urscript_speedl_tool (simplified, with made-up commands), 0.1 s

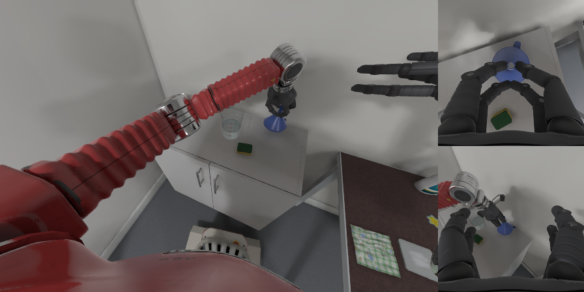R 368 153 322, -32 35 88, 94 -3 35, 126, tips 18 -74 147, 18 74 147, -18 74 147, -18 -74 147. L 249 388 489, 29 91 30, 72 0 -69, 9, tips 19 13 146, 18 -13 146, -18 -6 144, -18 6 144. Camera 535, 0 79 61, 100 0 0

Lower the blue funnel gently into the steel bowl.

right: speedl(in_tool([0.000, 0.000, 0.000, 0.00, 0.00, 0.00]), a=5)
right: rq_move(0)
right: set_thumb([0.000, 0.000, 0.000])
right: set_index([0.000, 0.000, 0.000])
right: set_middle([0.000, 0.000, 0.000])
right: set_ring([0.000, 0.000, 0.000])
left: speedl(in_tool([0.021, -0.039, -0.051, 0.02, -0.01, -0.04]), a=5)
left: rq_move(255)
left: set_thumb([0.000, 0.000, 0.000])
left: set_index([0.000, 0.000, 0.000])
left: set_middle([0.000, -0.012, 0.002])
left: set_ring([0.000, 0.011, 0.002])
